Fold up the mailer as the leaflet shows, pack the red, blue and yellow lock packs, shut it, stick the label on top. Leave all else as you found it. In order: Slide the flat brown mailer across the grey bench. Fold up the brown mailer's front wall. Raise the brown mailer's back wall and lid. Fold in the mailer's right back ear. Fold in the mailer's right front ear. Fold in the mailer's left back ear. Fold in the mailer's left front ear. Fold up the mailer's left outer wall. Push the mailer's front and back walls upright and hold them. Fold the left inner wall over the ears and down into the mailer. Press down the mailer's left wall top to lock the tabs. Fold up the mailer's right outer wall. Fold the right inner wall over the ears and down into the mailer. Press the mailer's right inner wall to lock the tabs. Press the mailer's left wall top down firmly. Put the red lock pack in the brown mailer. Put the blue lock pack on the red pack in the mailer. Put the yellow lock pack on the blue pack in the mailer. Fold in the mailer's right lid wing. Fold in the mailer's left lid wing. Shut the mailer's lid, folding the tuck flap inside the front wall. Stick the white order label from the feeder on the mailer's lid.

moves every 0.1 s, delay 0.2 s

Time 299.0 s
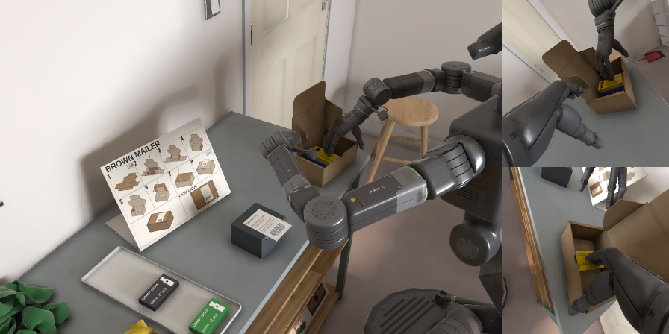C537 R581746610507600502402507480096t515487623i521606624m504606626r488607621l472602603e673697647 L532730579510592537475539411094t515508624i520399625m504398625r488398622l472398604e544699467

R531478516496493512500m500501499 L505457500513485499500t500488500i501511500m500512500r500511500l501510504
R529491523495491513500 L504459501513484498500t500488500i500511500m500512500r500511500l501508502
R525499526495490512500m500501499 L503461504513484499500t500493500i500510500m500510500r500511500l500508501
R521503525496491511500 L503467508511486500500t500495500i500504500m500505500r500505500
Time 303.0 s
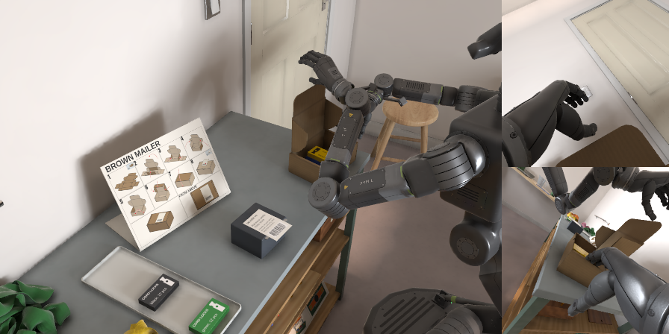C537 R590749637466587465440451436096t515488623i521606624m504607626r488607621l472603603e690717645 L547684630442539571524592470050t515486624i521421625m504421626r488420622l472418609e556731526

L511505490
L511505490
L511506490e502505495
L510507490t500506501e501505494
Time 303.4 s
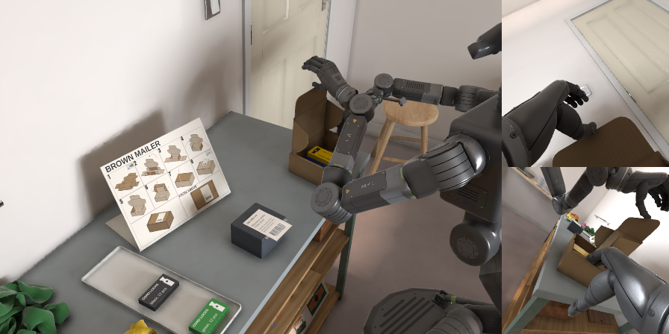C537 R590749637466587465440451436096t515488623i521606624m504606625r488607621l472603603e690717645 L551686626442539571524592470045t515481624i521421625m504421626r488420622l472418609e557734524

L511508490t500508501e502506494
Ri500497501 L510509491t500511501e504507494
L510510491t500514501e505507494
L510511491t500516501e505508494
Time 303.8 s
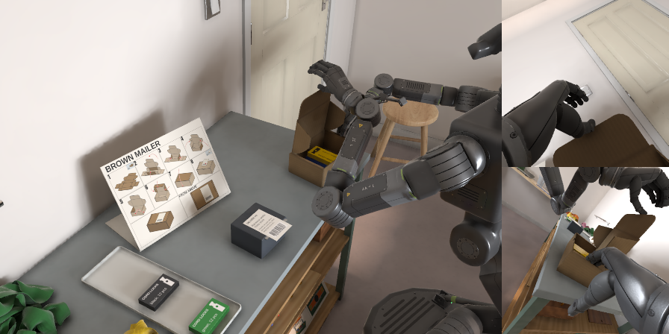C537 R590749637466587465440451436096t515488623i521606624m504606625r488607621l472603603e690718645 L555688623442538572524592470041t515476624i521421625m504421626r488420622l472418609e558736522

L509513492t500519501e505509493
Ri501498500 L508516493t500521501e506509492
Rm501497500 L507518494t500524501e506509491
L506520495t500527500e507509490
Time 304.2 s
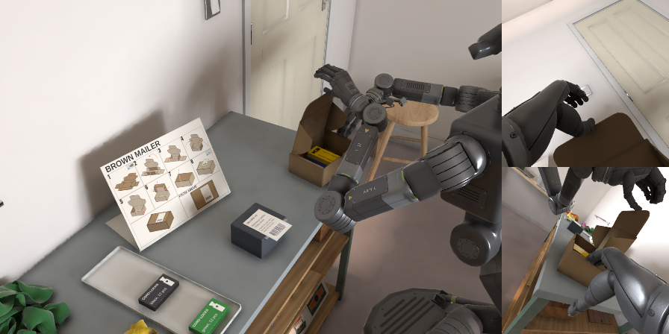C537 R590749637466587465440452436096t515487623i521605624m503606626r488607621l472603603e690718645 L560690619442538572524593471038t515474623i521421625m504421626r488420622l472418609e560738520

L504521497t500529500e507510490
Ri500495502 L505517496t500523499e506509491
Ri500493502 L505514496497500498500e504505495
Ri499492502 L504513497493500494500t499505499e502501501
